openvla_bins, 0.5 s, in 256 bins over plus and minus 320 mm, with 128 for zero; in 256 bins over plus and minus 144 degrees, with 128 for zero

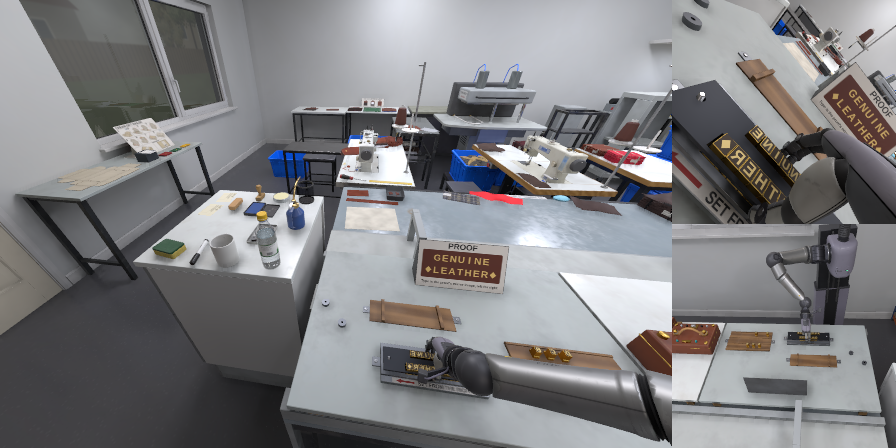R 249 358 607, -4 83 56, 14 -55 82, 54, tips 13 5 105, 20 72 105, 5 72 105, -8 36 47. Base. Camera 671, 0 -82 -57

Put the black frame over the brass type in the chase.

128 129 128 128 127 129 125 128 128 128 128 128 128 128 128 128 128 128 128 128 128 128
